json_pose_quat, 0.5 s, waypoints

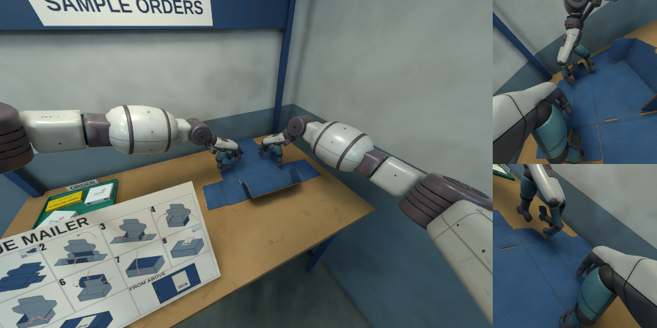R 904 -83 38, 0 2 -100, 65 76 1, 61, tips 23 3 153, 21 114 155, 8 54 93. L 832 112 52, 3 -2 -100, -69 72 -4, 27, tips 24 -26 134, 24 -91 137, 8 -54 92. Base. Head 3 40. Camera 225 4 568, 76 4 -64, 5 -100 0
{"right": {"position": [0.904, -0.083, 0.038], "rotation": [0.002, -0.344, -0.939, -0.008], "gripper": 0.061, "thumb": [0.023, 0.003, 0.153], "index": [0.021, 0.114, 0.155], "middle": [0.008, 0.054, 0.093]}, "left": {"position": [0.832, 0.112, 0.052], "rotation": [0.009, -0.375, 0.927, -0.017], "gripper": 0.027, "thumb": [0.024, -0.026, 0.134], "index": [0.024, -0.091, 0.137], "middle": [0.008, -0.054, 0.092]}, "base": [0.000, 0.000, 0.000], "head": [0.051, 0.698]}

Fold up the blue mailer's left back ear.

{"right": {"position": [0.905, -0.083, 0.003], "rotation": [0.001, -0.345, -0.938, -0.007], "gripper": 0.062, "thumb": [0.022, 0.002, 0.153], "index": [0.021, 0.113, 0.154]}, "left": {"position": [0.825, 0.151, 0.047], "rotation": [0.014, -0.405, 0.914, -0.028], "thumb": [0.024, -0.025, 0.134], "index": [0.025, -0.091, 0.134], "middle": [0.009, -0.054, 0.094]}}
